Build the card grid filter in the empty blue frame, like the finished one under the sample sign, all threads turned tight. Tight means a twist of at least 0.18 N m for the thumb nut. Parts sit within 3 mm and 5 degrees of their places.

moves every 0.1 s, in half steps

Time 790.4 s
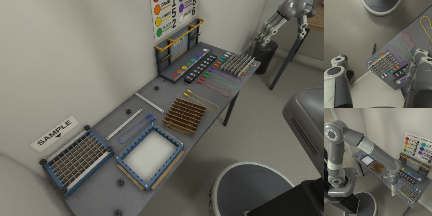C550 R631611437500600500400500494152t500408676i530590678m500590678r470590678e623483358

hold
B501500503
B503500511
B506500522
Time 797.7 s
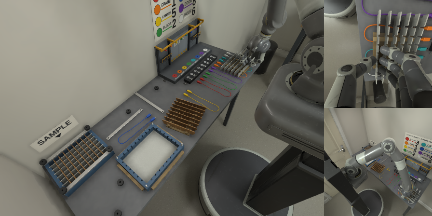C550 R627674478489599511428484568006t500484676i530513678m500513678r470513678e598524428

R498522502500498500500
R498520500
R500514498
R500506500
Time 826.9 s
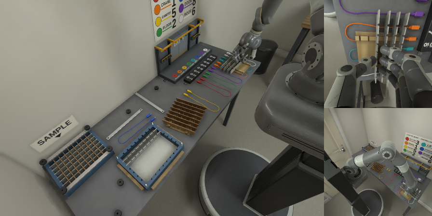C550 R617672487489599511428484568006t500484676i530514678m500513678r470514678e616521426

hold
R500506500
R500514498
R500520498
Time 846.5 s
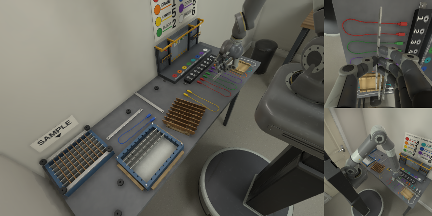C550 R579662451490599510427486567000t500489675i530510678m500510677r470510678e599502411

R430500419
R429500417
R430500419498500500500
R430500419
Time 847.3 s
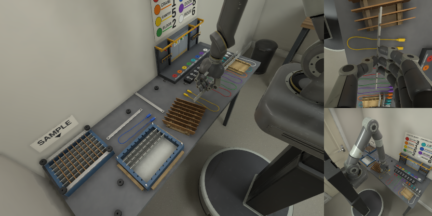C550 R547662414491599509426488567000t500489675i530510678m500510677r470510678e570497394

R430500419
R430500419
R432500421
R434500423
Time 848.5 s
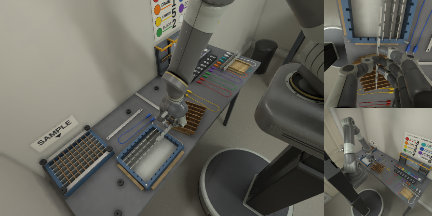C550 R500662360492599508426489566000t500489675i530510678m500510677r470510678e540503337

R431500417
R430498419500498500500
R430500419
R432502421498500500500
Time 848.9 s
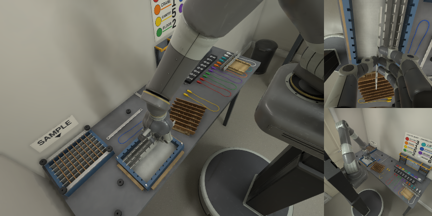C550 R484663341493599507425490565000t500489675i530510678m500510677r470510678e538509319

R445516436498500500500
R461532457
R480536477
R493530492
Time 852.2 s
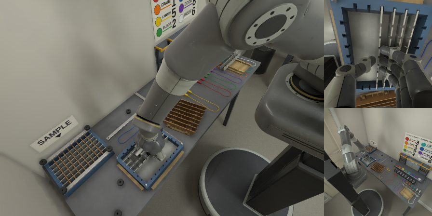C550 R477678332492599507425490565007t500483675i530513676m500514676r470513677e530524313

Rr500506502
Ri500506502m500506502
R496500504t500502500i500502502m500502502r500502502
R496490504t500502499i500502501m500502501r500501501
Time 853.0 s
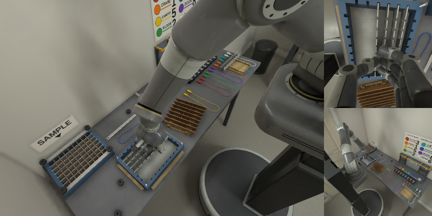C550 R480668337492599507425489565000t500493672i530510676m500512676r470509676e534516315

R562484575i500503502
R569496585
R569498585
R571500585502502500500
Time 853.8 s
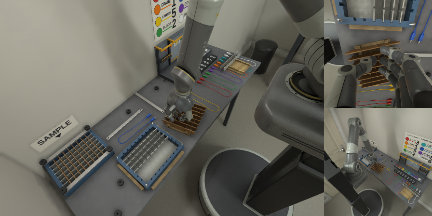C550 R511667375492599508426489566006t500485676i530513678m500514678r470513678e539504352

R571500585500500500500
R569500585
R569500585500502500500
R571500585
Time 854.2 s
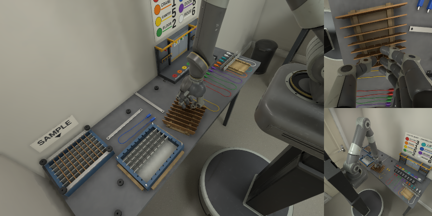C550 R527667395491599508426488566006t500485676i530513678m500514678r470513678e548502374

R571498585
R571498585502502502500
R569500585
R569500585
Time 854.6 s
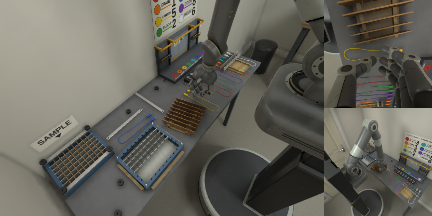C550 R542667414491599509426487567006t500485676i530513678m500514678r470513678e562501392

R569500585
R569500585
R569500583
R569500585
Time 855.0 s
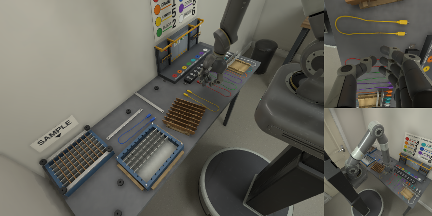C550 R558667433491599509426487566006t500485676i530513678m500514678r470513678e577502404

R571500585
R571500585502502502500
R569498585
R569498583
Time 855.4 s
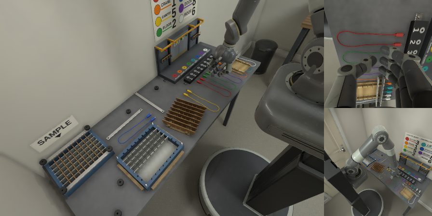C550 R573666452490599510427486567006t500485676i530513678m500514678r470513678e594505413

R569500583e556518526
R569500585
R569500585
R571498587502502502500
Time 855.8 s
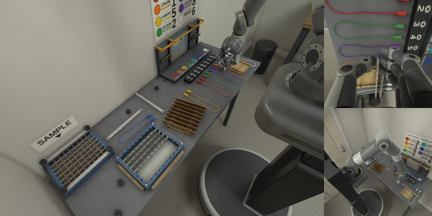C550 R589666471490599510427486567006t500485676i530513678m500514678r470513678e607510419

R571500585
R569500583
R567500583
R558508572
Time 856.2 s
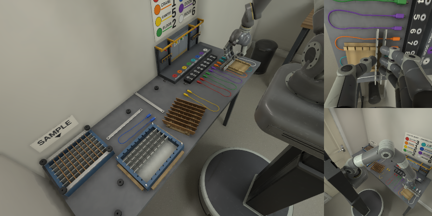C550 R604667490489599510428485567006t500485676i530513678m500514678r470513678e618518424

R544518555
R522526530
R507526508
R500516498
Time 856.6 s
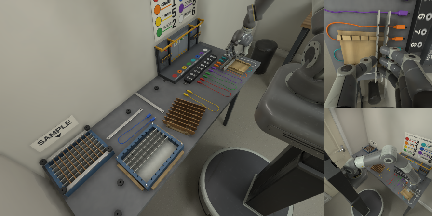C550 R609672496489599510428485567006t500485676i530513678m500514678r470513678e622525428

hold
hold
hold
R500506500500502500500
R500514500
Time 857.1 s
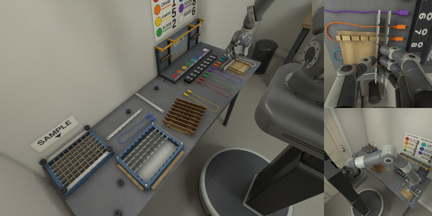C550 R609673496489599511428485568006t500485676i530513678m500514678r470513678e622526428

R498520500
R498522500
R500518500
R500514500
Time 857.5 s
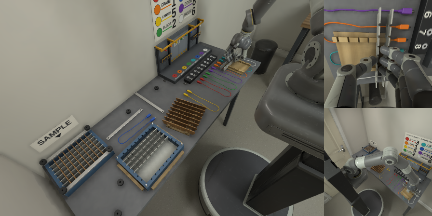C550 R608677496489599511428485568006t500485676i530513678m500514678r470513678e622529430

R500508498
hold
hold
hold
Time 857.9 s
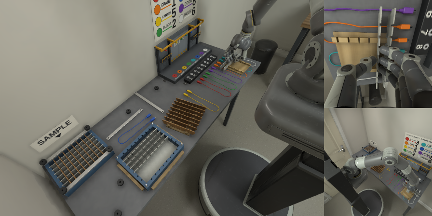C550 R608678496489599511428485568005t500485676i530513678m500513678r470513678e622530430

Rt500502500i500498500m500499501r500498500
Rt500504500i500495500m500496500r500495500
Rm500496500r500495500
Rt500504500i500499500m500495500r500498500
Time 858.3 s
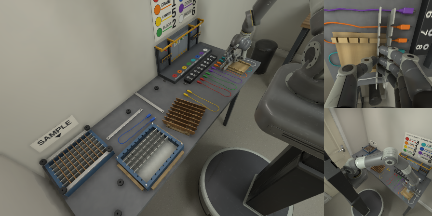C550 R608678496489599511428485568001t500487676i530510678m500511678r470510679e622530430

Rt500503499i500498499m500499500r500498499
Rt500508496i500496498m500496498r500495498
Rt500513493i500492496m500494496r500492496
R500492500m500493497
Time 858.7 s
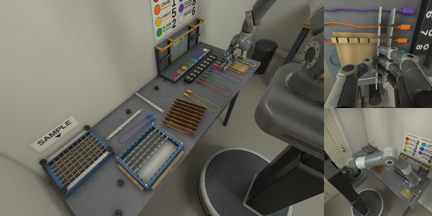C550 R608678496489599511428485568000t500488675i530510678m500510678r470510678e622530430

R500482500t500513494i500492497m500493497r500492497
R500466500
R500454500
R500458500
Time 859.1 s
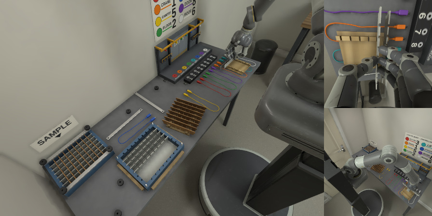C550 R608671496489599511428485568000t500488675i530509678m500510678r470510678e621525428

R500470500
R500484500
hold
hold
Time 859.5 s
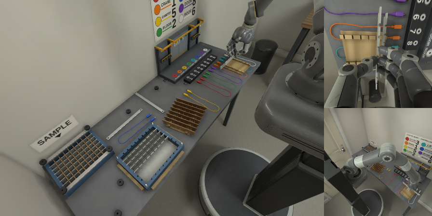C550 R608667496489599511428485568000t500488675i530509678m500510678r470510678e621522426

R500488500
R496476494
R478476472
R458482447
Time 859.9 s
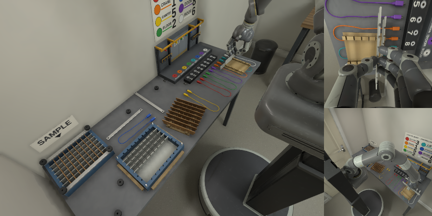C550 R606663493489599511428485568000t500488675i530509678m500510678r470510678e620518424

R444490428
R438496419
R435500415498498500500
R433500415
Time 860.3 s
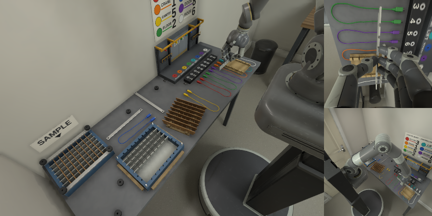C550 R593662475489599511428485568000t500488675i530509678m500510678r470510678e612509418

R433500415
R435500413
R435500415
R433500415498500498500
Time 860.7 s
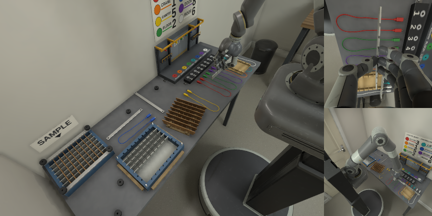C550 R578662456489599510428485568000t500488675i530509678m500510678r470510678e601503412

R433500415
R433500413498498500500
R435500415
R435500415
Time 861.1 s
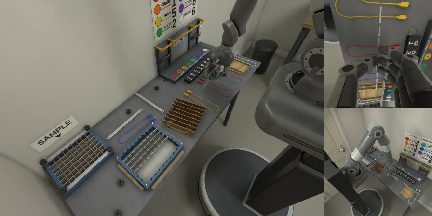C550 R563662437489599510427486567000t500488675i530509678m500510678r470510678e587499405

R433500415
R433500413
R435500413498498498500
R435500415
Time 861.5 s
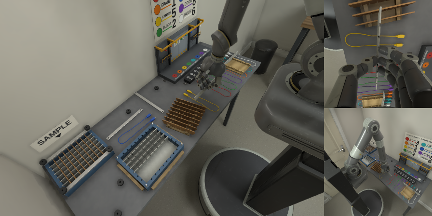C550 R549662417490599509427487567000t500488675i530509678m500510678r470510678e571497394

R433500415
R433500415
R433500413
R435500415
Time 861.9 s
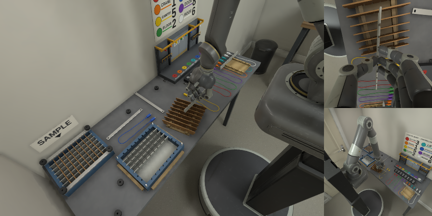C550 R534662398490599509427487567000t500488675i530509678m500510678r470510678e557497379

R435500417
R438500419
R437500417500498500500
R435500417
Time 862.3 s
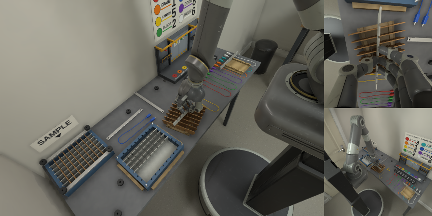C550 R519662379490599509426487567000t500488675i530509678m500510678r470510678e547498359

R435500417
R435500417
R435500415
R435500413498498500500
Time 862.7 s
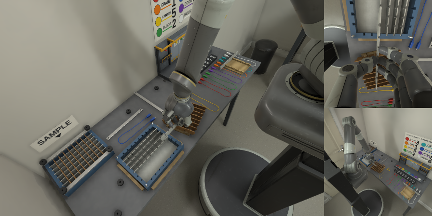C550 R505662360491599509426487566000t500488675i530509678m500510678r470510678e542501338

R433500415e490524402
R433500417e494528402
R433500413e500530418
R435500415500500500500e498532428
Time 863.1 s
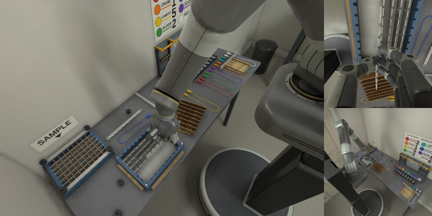C550 R490662341491599508426488566000t500488675i530509678m500510678r470510678e541507317

R449514432e490536445
R462530451e481540465
R480536473e481534485
R493530492e484522499
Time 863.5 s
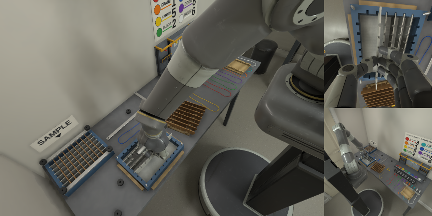C550 R481668329492599508426488566000t500488675i530509678m500510678r470510678e538516308

R500516500e488510507
R500504502r500491496
R500500502
hold
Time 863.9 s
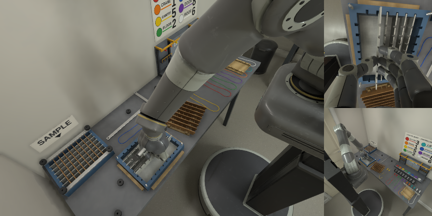C550 R481670329491599508426488566000t500488675i530509678m500510678r470509678e536517308

hold
R502504500500498498500
R502512500
R502518500
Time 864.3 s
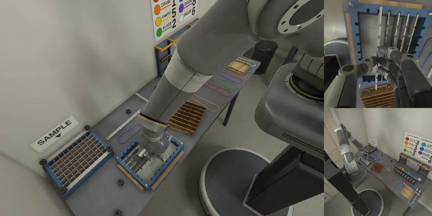C550 R481672329492599508425489565000t500488675i530509678m500510678r470509678e535518309

R502518500
R502518500
R500520500
R500518502
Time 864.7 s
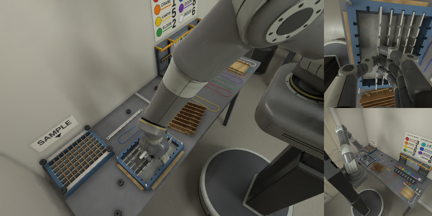C550 R481676329492599508425489565000t500488675i530509678m500510678r470509678e533521309

R500516502
R500510500
hold
hold
Rt500508497i500495498m500496499r500495498
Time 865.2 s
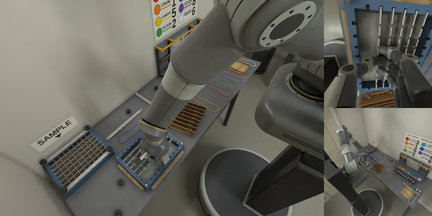C550 R481678329492599508425489565000t500488675i530509678m500509677r470509678e532522309

Rt500501500i500499500m500499500r500499500
Rt500499500i500501500m500501500r500501500
Rt500498500i500503500m500503500r500503500
Rt500497500i500504500m500504500r500504500
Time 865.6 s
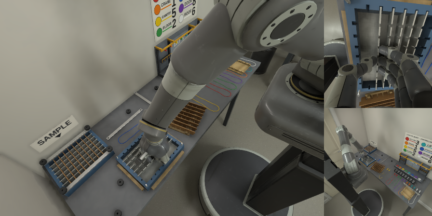C550 R481678329492599508425489565001t500486676i530510678m500510678r470510678e532522309

Rt500496500i500505500m500505500r500505500
Ri500505500m500505500
Rt500498499i500505500m500505500r500505500
Ri500505501m500505501
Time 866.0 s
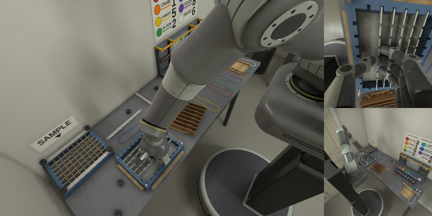C550 R482678328492599508425489565007t500483676i530513677m500513677r470513677e532522309

Rr500505501
Ri500505502m500505502
Rr500504502
Rr500504502
hold
Ri500505502
R496498504t500498501i500503501m500503501r500503501
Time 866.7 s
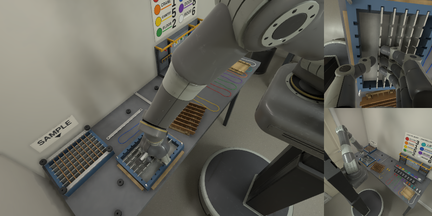C550 R482678328492599508425489565008t500483675i530514677m500515677r470515677e532522309

R496486504t500502499i500499500m500500501r500499500
R501470508t500507497i500497499m500497499r500497499
R509452513t500513495i500493498m500493498r500493498
R522448528i500494498r500494498
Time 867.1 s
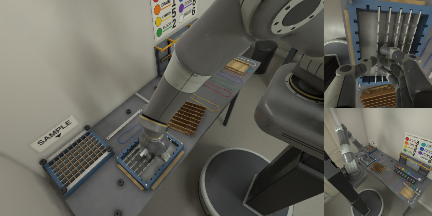C550 R482671330492599508425489565001t500488673i530512677m500513677r470512677e535517310

R543468557t500494503i500503501m500503501r500503501
R556488580t500494503i500502501m500501501r500502501
R561496588500502500500t500493504i500504502m500502501r500503502
R561498586t500500501i500500501m500499500
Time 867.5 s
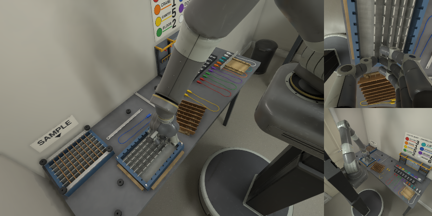C550 R493667346491599508426488566004t500486675i530513677m500513677r470513677e537508324

R563500583t500505498i500497499m500497499r500497499
R561500584t500499500i500500501m500500501r500501500
R563500585t500498501i500501500m500501501r500501500
R563500585502500500500
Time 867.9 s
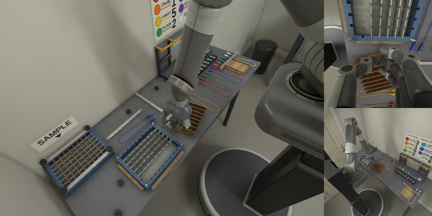C550 R507667365491599508426488566003t500486675i530512678m500513678r470513677e539504345

R563500585i500501500
R561500586
R561500586500502500500
R561500586
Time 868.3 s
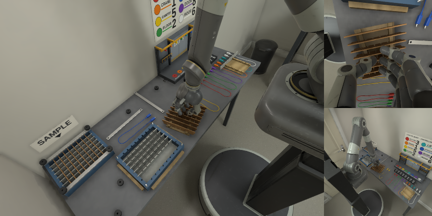C550 R521667384491599509426487566005t500485676i530513678m500513678r470513678e545502366

R563500583
R561500586
R563500585
R563498585
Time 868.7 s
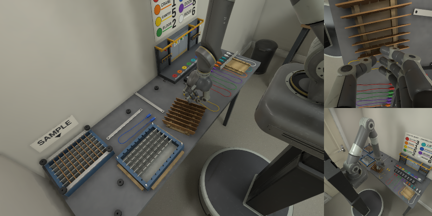C550 R535667403491599509426487566005t500485676i530513678m500513678r470513678e556501385

R561498586500502502500
R561500584
R563500585
R561500586
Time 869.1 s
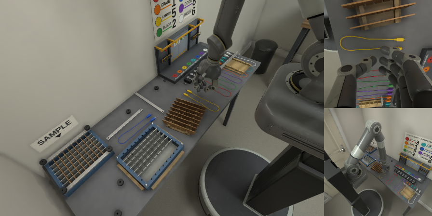C550 R548667423490599509427486567005t500485676i530513678m500513678r470513678e571502400

R561500584
R563500583502502500500
R561500586
R561498586
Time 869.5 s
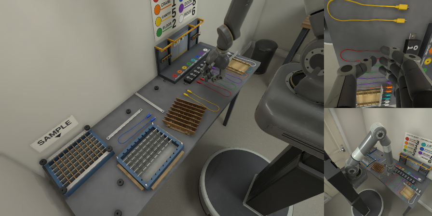C550 R562667442490599509427486567005t500485676i530513678m500513678r470513678e586504410

R561498586
R563500583
R561500584
R561500584
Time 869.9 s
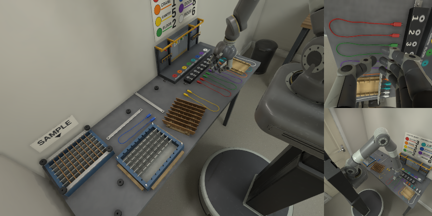C550 R576666461490599509427486567005t500485676i530513678m500513678r470513678e599508417

R561500586e548524522
R561500584502502502500e546528523
R561498586
R561498586
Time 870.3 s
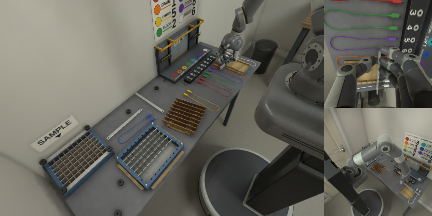C550 R590666480489599510428485567005t500485676i530513678m500513678r470513678e610514422

R563500583
R558504578
R547514565
R531522544
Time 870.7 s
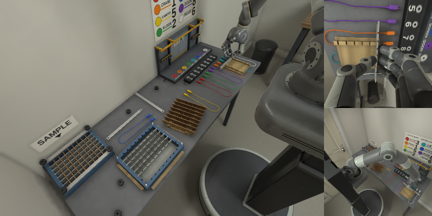C550 R602668497489599510428485568005t500485676i530513678m500513678r470513678e618524428

R514526521
R502520504
R498510498
hold
